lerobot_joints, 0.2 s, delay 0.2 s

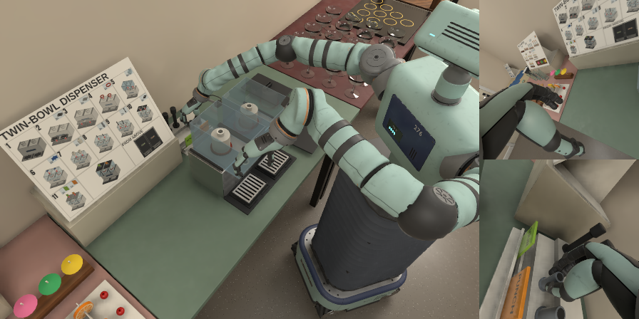R joints 66 65 -80 51 118 -35 -3, 630 -477 852, 0 0 -100, 100 7 0, 9, tips 13 28 104, 20 49 105, 5 49 105. L joints 114 43 -77 92 108 -101 109, 542 18 1162, 1 0 -100, -100 -4 -1, 65, tips 13 0 105, 20 -78 106, 6 -78 105. Torso joints 256. Base. Camera 718 477 1807, -18 -60 -78, -96 28 1
{"right_j1.pos": 66.4, "right_j2.pos": 64.7, "right_j3.pos": -80.5, "right_j4.pos": 50.5, "right_j5.pos": 118.2, "right_j6.pos": -35.5, "right_j7.pos": -3.2, "right_grip.pos": 11, "right_thumb_x.pos": 13.1, "right_thumb_y.pos": 28.2, "right_thumb_z.pos": 104.3, "right_index_x.pos": 20.0, "right_index_y.pos": 49.4, "right_index_z.pos": 105.4, "right_middle_x.pos": 5.0, "right_middle_y.pos": 49.5, "right_middle_z.pos": 104.8, "left_j1.pos": 114.2, "left_j2.pos": 42.8, "left_j3.pos": -77.3, "left_j4.pos": 92.1, "left_j5.pos": 107.6, "left_j6.pos": -100.9, "left_j7.pos": 108.7, "left_grip.pos": 81, "left_thumb_x.pos": 13.0, "left_thumb_y.pos": -0.5, "left_thumb_z.pos": 104.7, "left_index_x.pos": 20.5, "left_index_y.pos": -78.2, "left_index_z.pos": 105.7, "left_middle_x.pos": 5.7, "left_middle_y.pos": -78.1, "left_middle_z.pos": 105.5, "t1.pos": 255.9, "forward.pos": 0.0, "left.pos": 0.0, "turn_left.pos": 0.0}

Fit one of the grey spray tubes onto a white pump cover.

{"right_j1.pos": 67.4, "right_j2.pos": 66.2, "right_j3.pos": -80.8, "right_j4.pos": 52.3, "right_j5.pos": 117.6, "right_j6.pos": -36.3, "right_j7.pos": -1.5, "right_grip.pos": 0, "right_thumb_x.pos": 14.0, "right_thumb_y.pos": 39.0, "right_thumb_z.pos": 100.8, "right_index_x.pos": 18.9, "right_index_y.pos": 43.5, "right_index_z.pos": 103.3, "right_middle_x.pos": 5.4, "right_middle_y.pos": 44.1, "right_middle_z.pos": 102.4, "left_j1.pos": 114.2, "left_j2.pos": 42.9, "left_j3.pos": -77.3, "left_j4.pos": 92.1, "left_j5.pos": 107.6, "left_j6.pos": -100.9, "left_j7.pos": 108.7, "left_grip.pos": 81, "left_thumb_x.pos": 13.0, "left_thumb_y.pos": -0.3, "left_thumb_z.pos": 104.6, "left_index_x.pos": 20.4, "left_index_y.pos": -77.8, "left_index_z.pos": 105.6, "left_middle_x.pos": 5.7, "left_middle_y.pos": -78.3, "left_middle_z.pos": 105.5, "t1.pos": 256.0, "forward.pos": 0.0, "left.pos": -0.2, "turn_left.pos": 0.0}
